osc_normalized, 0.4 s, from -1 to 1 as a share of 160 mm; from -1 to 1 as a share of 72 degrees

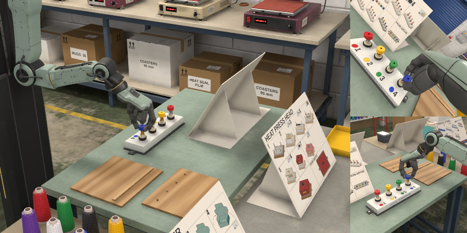R 464 126 98, -1 0 -100, 93 36 0, 19, tips 19 38 148, 31 76 150, 8 76 150, -14 51 67. Base. Camera 1587 -1248 988, -52 74 -43, 82 57 -2

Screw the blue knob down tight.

[0.001, 0.001, 0.000, 0.002, 0.001, -0.063, 0.94, 0.001, -0.008, 0.000, 0.000, 0.000, 0.000, 0.000, 0.000, 0.000, 0.000, 0.000, 0.000, 0.000, 0.000, 0.000]
